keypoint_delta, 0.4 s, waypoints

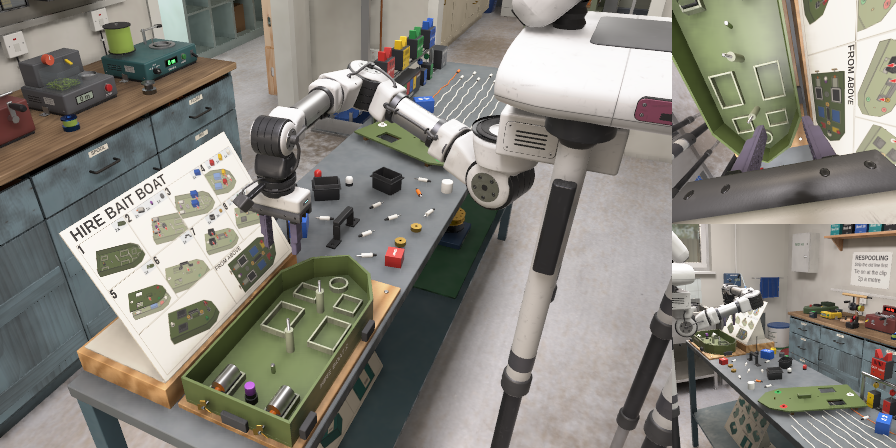R -114 618 882, 0 100 0, -90 0 43, 50. Base. Camera 790, -1 55 84, 100 2 0

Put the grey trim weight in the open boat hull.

R506477647500501501499501499
